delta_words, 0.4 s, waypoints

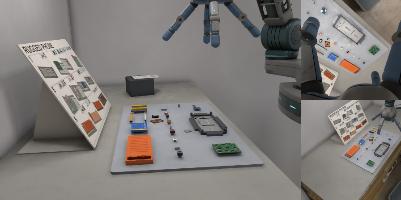R 164 34 793, 0 100 0, -8 0 -100, 160, tips 0 -93 158, 121 0 141, 0 93 158, -121 0 141. Camera 286, -1 24 97, 100 4 0

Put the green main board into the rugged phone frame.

R down 3 near 6 close 17t500512500i503500497m500488500r497500497
